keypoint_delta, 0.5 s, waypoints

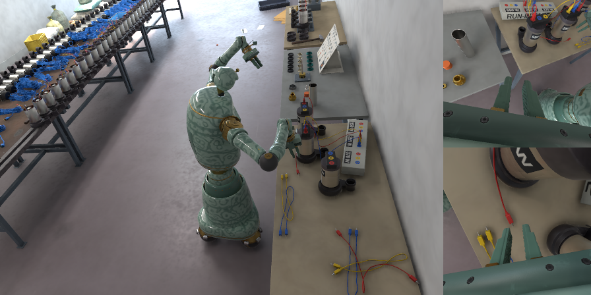R 211 1304 1526, 25 96 -8, 96 -26 -11, 20. L 85 1040 2189, 50 72 -49, -69 -1 -72, 19. Base. Camera 1428, -10 61 79, 99 17 0

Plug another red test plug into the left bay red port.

R489566510514497479513495500 L500500500 B500500500
